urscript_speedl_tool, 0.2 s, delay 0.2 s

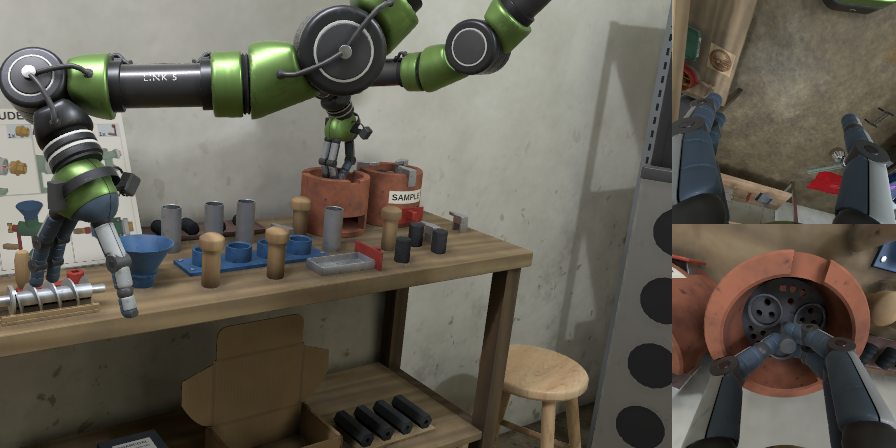R 29 338 1641, -2 100 -4, -63 -4 -77, 1, tips 0 -10 145, 12 8 146, -12 8 146. L -270 320 807, 0 100 0, 84 0 -55, 126, tips 0 75 145, 12 -74 147, -12 -74 147. Base. Camera 457, 2 26 96, 100 -8 0

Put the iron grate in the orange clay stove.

speedl(in_tool([0.001, -0.002, 0.009, 0.00, 0.00, 0.00]), a=5) # right
rq_move(255) # right
set_thumb([0.000, 0.000, 0.000]) # right
set_index([0.000, 0.000, 0.000]) # right
set_middle([0.000, 0.000, 0.000]) # right
speedl(in_tool([0.000, 0.000, 0.000, 0.00, 0.00, 0.00]), a=5) # left
rq_move(0) # left
set_thumb([0.000, 0.000, 0.000]) # left
set_index([0.000, 0.000, 0.000]) # left
set_middle([0.000, 0.000, 0.000]) # left
set_base([0.000, 0.000, 0.00])
